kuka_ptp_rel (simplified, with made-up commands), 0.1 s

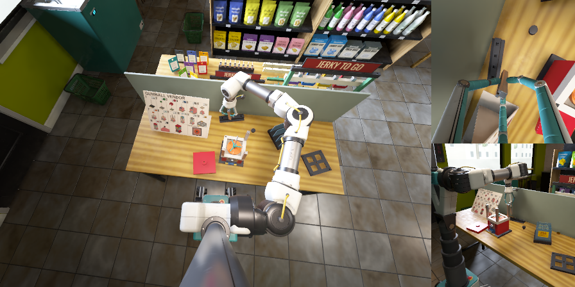R joints 98 23 -108 71 -87 76 60, 650 -75 174, 11 -6 -99, -97 22 -12, 16, tips 0 -13 198, 13 8 199, -13 7 199. Torso joints 366. Base. Camera 60 -4 1125, 36 1 -93, 3 -100 0

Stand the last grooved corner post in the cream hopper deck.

PTP_REL {A1 0.36, A2 -0.04, A3 0.23, A4 0.75, A5 0.21, A6 1.23, A7 -7.80}
GRIP(1.3)
